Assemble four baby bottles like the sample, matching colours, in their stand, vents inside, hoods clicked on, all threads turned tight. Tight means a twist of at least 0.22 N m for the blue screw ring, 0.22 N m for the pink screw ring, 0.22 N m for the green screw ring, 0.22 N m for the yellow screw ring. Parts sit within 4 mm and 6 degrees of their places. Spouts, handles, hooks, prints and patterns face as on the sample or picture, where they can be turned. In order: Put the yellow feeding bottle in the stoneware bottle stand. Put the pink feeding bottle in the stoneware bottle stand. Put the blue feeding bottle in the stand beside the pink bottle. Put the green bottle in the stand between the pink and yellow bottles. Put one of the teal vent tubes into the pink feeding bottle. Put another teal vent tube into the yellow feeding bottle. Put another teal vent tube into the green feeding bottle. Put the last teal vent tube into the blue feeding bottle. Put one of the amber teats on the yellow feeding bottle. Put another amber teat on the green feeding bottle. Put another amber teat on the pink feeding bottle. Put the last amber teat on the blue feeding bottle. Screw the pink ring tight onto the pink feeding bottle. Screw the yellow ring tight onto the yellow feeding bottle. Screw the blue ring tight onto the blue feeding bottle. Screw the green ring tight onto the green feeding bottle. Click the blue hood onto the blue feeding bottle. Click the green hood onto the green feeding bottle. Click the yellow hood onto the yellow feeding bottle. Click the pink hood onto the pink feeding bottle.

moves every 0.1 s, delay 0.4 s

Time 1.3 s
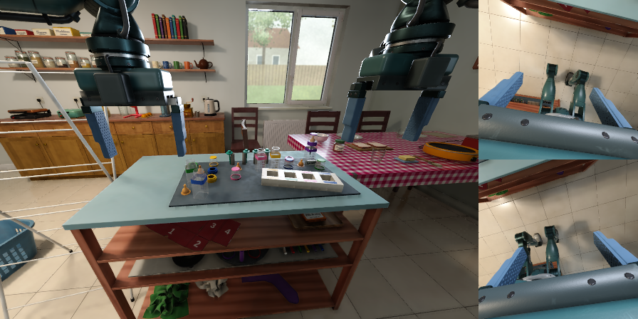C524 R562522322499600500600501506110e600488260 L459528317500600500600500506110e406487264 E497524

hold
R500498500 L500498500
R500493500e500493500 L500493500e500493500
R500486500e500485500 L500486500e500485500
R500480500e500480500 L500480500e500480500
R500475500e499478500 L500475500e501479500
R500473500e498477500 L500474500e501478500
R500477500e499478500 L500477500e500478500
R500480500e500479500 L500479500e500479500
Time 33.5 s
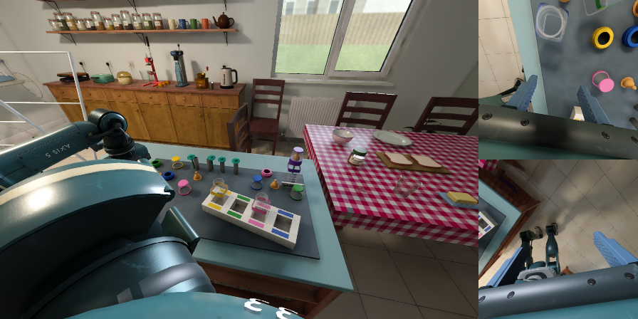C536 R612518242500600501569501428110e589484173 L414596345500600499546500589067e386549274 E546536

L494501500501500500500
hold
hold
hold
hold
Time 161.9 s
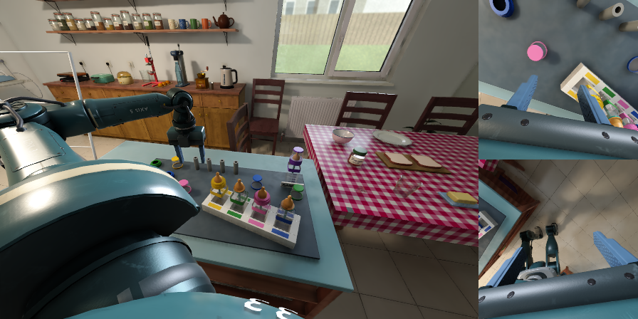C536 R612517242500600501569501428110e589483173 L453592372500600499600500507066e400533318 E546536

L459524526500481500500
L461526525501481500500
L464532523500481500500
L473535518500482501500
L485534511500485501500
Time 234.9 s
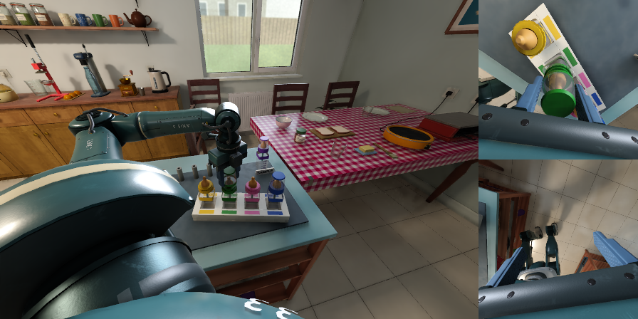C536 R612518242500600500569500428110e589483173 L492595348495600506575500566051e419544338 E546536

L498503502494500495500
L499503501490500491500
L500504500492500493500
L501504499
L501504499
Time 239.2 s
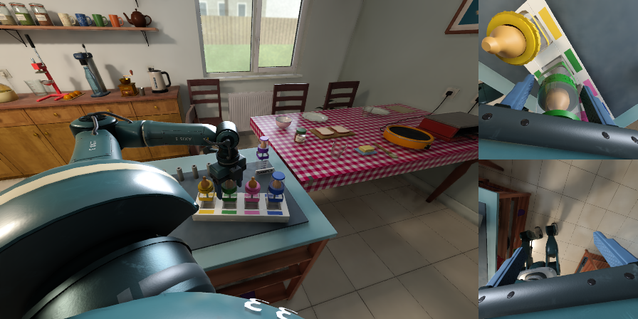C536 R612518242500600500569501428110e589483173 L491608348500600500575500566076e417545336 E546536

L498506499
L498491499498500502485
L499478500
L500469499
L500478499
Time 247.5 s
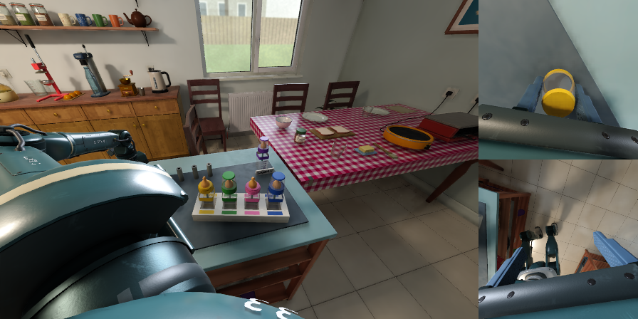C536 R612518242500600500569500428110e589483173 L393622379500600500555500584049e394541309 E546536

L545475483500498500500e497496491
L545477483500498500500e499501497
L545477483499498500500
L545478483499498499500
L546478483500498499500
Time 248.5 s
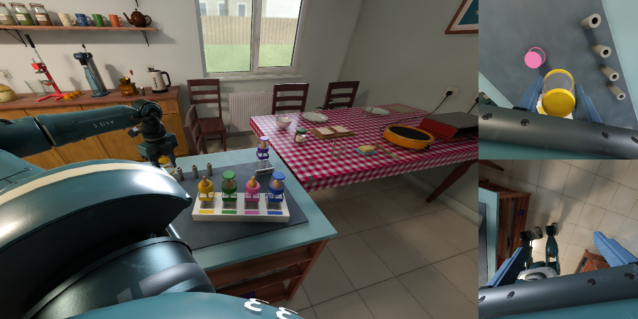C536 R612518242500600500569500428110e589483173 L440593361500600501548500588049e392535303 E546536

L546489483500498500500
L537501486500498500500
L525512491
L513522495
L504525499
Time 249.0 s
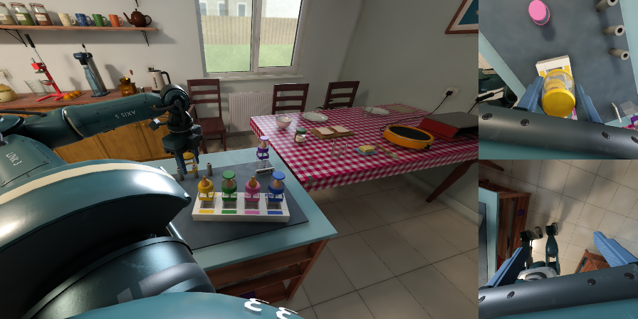C536 R612518242500600500569500428110e589483173 L465584352500600500545500589049e398538317 E546536

L500517500
L499506500500499500500
L500500500
hold
hold
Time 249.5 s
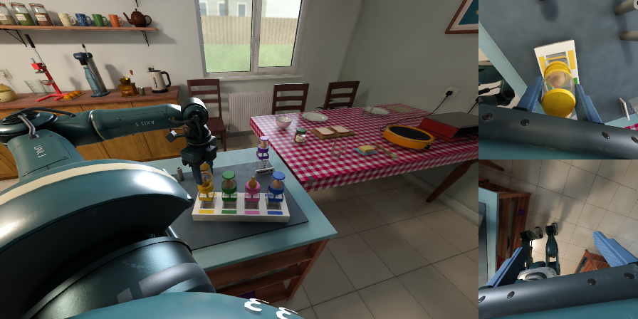C536 R612518242500600500569501428110e589483173 L471593349500600500544500590049e401538321 E546536

L500500500
L501503499501500502500
L502509498504500507500
L502511498505500510504
L501509499504500508500
L498506501502500504500
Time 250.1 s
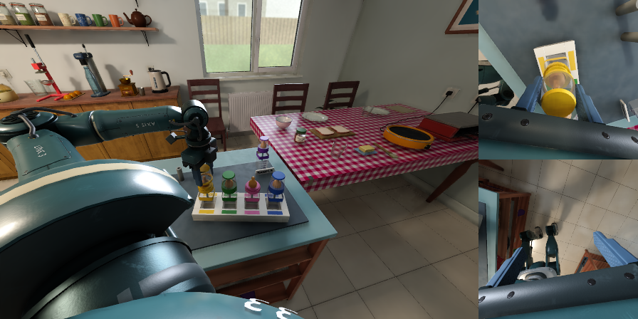C536 R612518242500600501569501428110e589483173 L472593349499600501543500590051e402538321 E546536

L496503502
L496502502498500497500
L498503500495500490500
L500503500494500488500
L502503500
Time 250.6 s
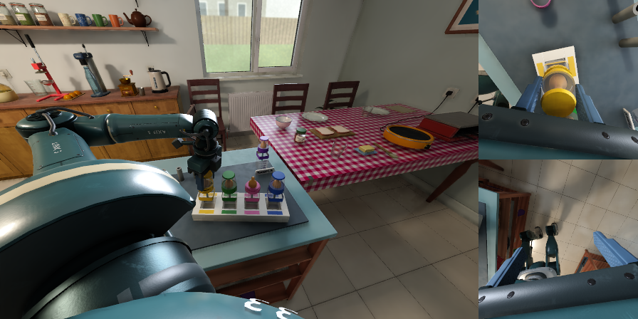C536 R612518242500600500569501428110e589483173 L471598349488599506543500590051e405539326 E546536

L503502499
hold
hold
L500501500
hold
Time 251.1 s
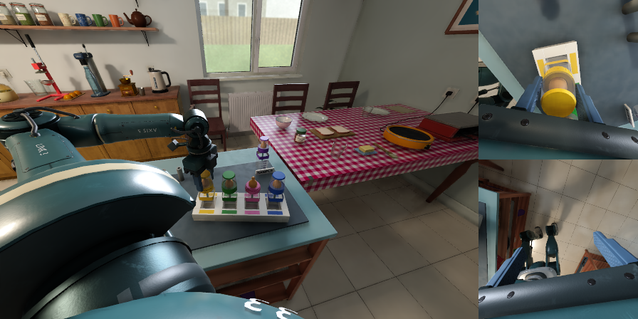C536 R612518242500600501569501428110e589483173 L471599349500600500543500590051e402538321 E546536

L500501500500500500522
hold
hold
hold
hold
hold
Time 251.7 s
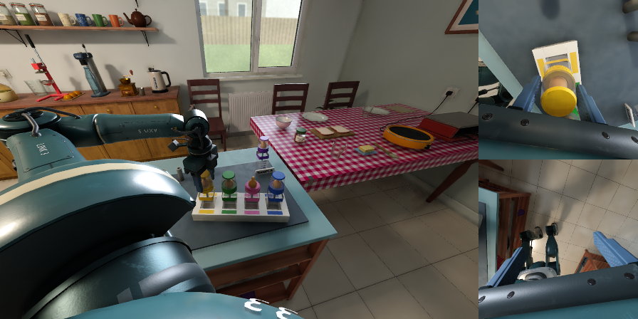C536 R612518242500600500569501428110e589483173 L471599349500600500543500590061e402538321 E546536

L500507500
L499521501
L499526501
L499519501
L500514500
L500515500
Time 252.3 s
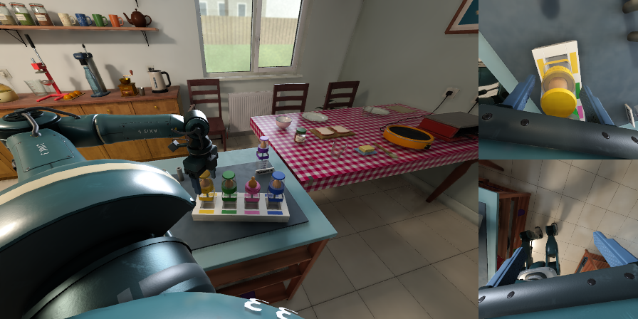C536 R612518242500600501569501428110e589483173 L471601349500600500543500590073e402538321 E546536

L499519499
L499521499
L499513499
L498498498
L500503503500500500500
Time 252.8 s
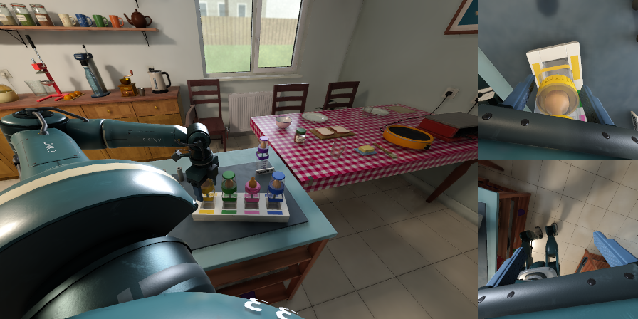C536 R612518243500600501569501428110e589483174 L471609350501600501543499590073e403538323 E546536

hold
hold
L500504501
hold
hold
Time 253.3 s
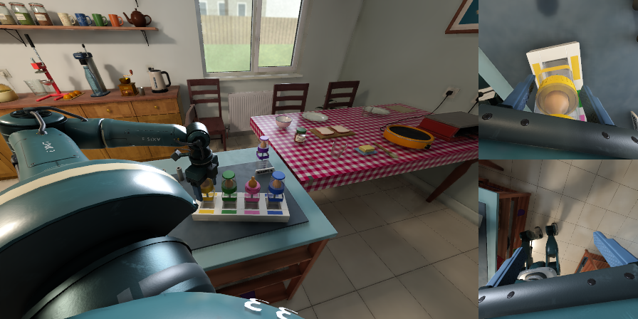C536 R612518242500600500569500428110e589483173 L471608350501600501543499590073e402537322 E546536

L498498499499500501500
L497491498499500501488
L498481498499500501500
L499476498
L500483500
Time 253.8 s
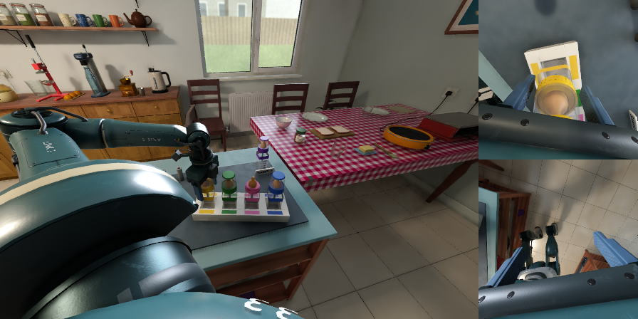C536 R612518242500600501569501428110e589483173 L471608350501600501543499590073e402537322 E546536

L500493501
L500499500
hold
L500500500500500500486
hold
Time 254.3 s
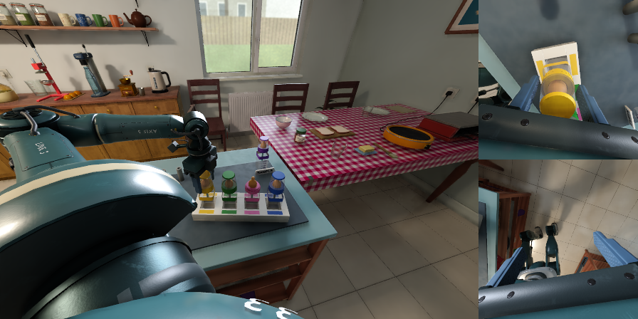C536 R612518242500600501569501428110e589483173 L471600349500600500543500590061e401537321 E546536

hold
hold
hold
L500499500500500500494
hold
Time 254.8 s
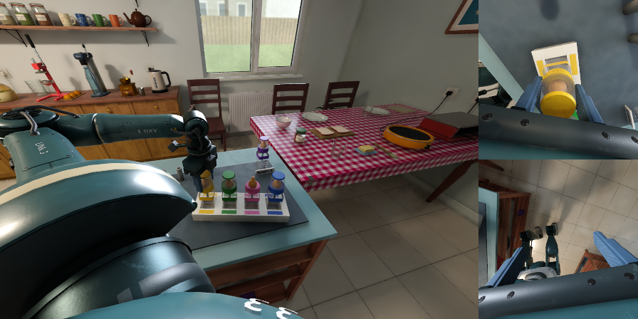C536 R612518242500600500569501428110e589483173 L471600349500600500543500590051e401537321 E546536

L500496500
L500494500
hold
L500498500
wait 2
L500504500
L500507500500500500510
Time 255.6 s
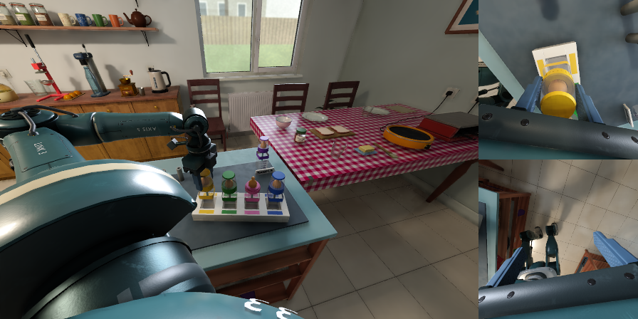C536 R612518242500600500569501428110e589483173 L471598349500600500543500590051e401537321 E546536

L500506500
hold
hold
L500498500
L500486500
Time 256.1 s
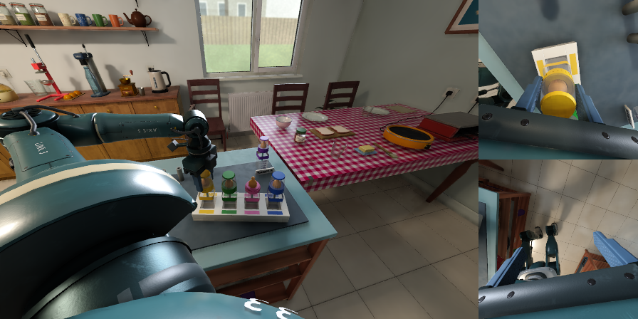C536 R612518242500600500569501428110e589483173 L471600349500600500543500590060e401537321 E546536

L500473500
L498465499
L494464500500499500500
L483475500500498500500
L470490500500498500500e484497475
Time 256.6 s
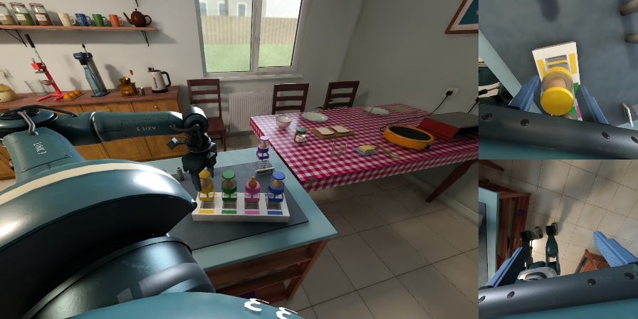C536 R612518242500600500569501428110e589483173 L471594349500600500543500590061e401537320 E546536

L460506499500497500500
L455518499500497500506
L453524500499497500500
L454526500500497500500
L457530500500497500500
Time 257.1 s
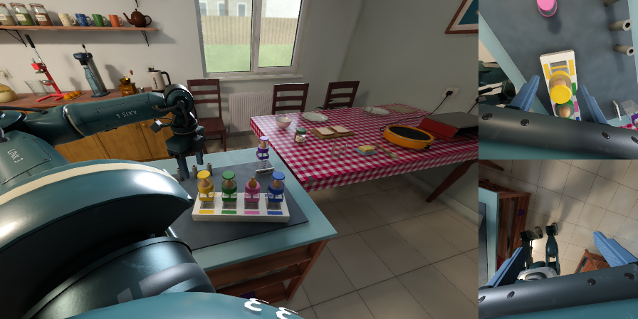C536 R612518242500600500569501428110e589483173 L459585349500600500540500592061e395535310 E546536

L459533500500496501500e494499477
L464537500500496501500e496501484
L471540500500497500500e498503492
L482538500500497500500e500503501
L491531500e501503505
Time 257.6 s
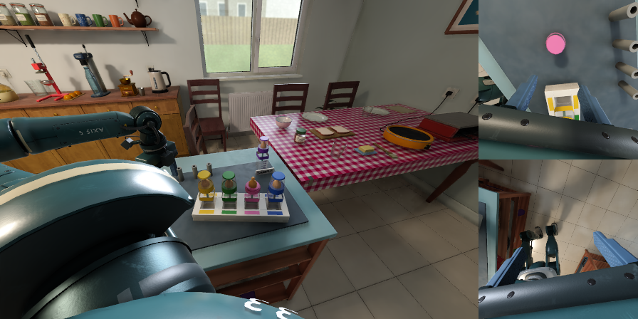C536 R612518242500600501569501428110e589483173 L437598350500600500535500594067e389532294 E546536

L497518500e501502505
hold
hold
hold
L500513501
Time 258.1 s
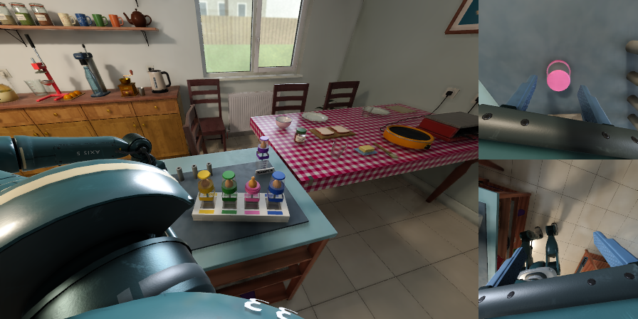C536 R612518242500600500569501428110e589483173 L426617349500600499531501595067e388533291 E546536

L501526501
L501531501
L500529500e503506513
L500520500e502508508
L500510500e501503504
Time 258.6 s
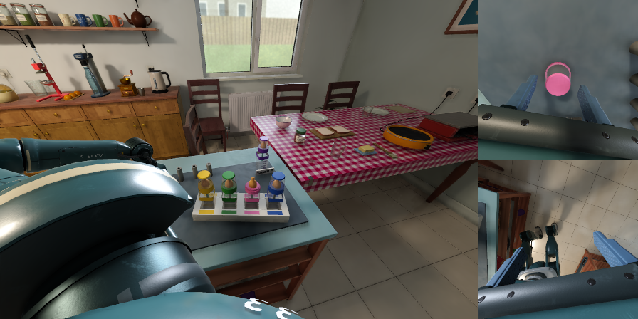C536 R612518242500600501569501428110e589483173 L426623350500600500531500595067e389534294 E546536

Le501501502
hold
hold
L500500500500499500480
hold
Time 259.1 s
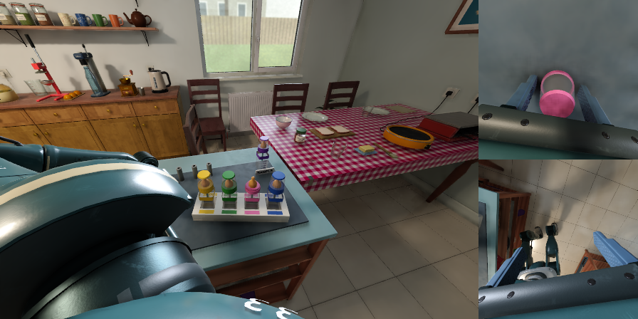C536 R612518242500600501569501428110e589483173 L426632350500600500531500595067e390536298 E546536

hold
hold
hold
hold
hold
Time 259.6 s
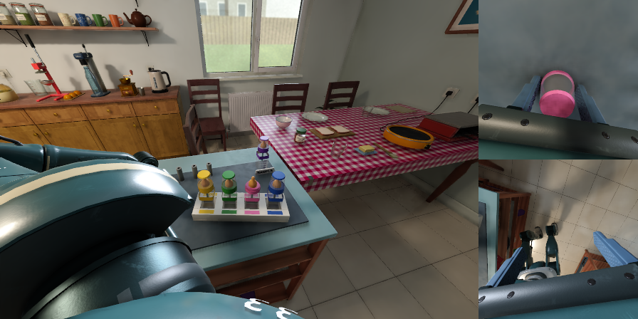C536 R612517242500600500569501428110e589483173 L426632350500600500530500595053e390536298 E546536

hold
L500486500
L500470500
L500457499500499500500e495493480
L502450499500498500500e496495481
L507447500500497500500e497495485
L513448500500497500500e499496493
